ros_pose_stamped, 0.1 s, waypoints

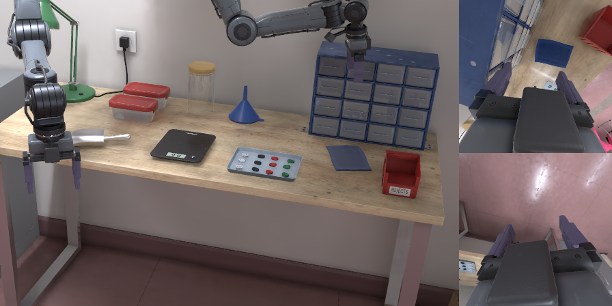R 613 -215 987, 0 0 -100, 0 -100 0, 94. L 170 758 1057, -5 13 -99, 97 -22 -8, 94. Base. Camera 2020 -244 1749, -86 27 -44, 28 96 5
right_pose: {position: {x: 0.6126, y: -0.2150, z: 0.9871}, orientation: {x: -1.000, y: 0.000, z: 0.000, w: 0.000}}
right_gripper: {position: 0.0940}
left_pose: {position: {x: 0.1698, y: 0.7580, z: 1.0571}, orientation: {x: -0.782, y: -0.619, z: -0.023, w: 0.068}}
left_gripper: {position: 0.0940}
base: {forward: 0.0000, left: 0.0000, turn_left: 0.000}

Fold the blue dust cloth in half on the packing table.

right_pose: {position: {x: 0.6126, y: -0.2150, z: 0.9792}, orientation: {x: -1.000, y: 0.000, z: 0.000, w: 0.000}}
left_pose: {position: {x: 0.1698, y: 0.7580, z: 1.0494}, orientation: {x: -0.787, y: -0.613, z: -0.021, w: 0.069}}
base: {forward: -0.0003, left: 0.0001, turn_left: 0.000}
